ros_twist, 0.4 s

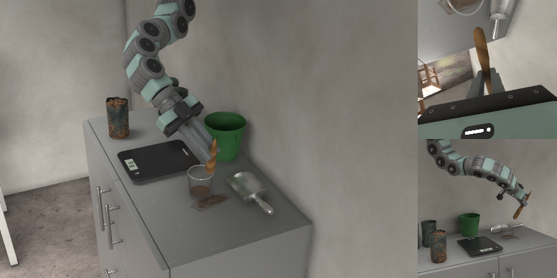R 469 47 197, 70 39 -59, -25 92 31, 17. Camera 1410 -416 850, -78 38 -51, 43 90 2

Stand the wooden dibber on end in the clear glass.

twist: {linear: {x: -0.077, y: 0.037, z: 0.021}, angular: {x: -0.18, y: -0.44, z: 0.55}}
gripper: {position: 0.000}
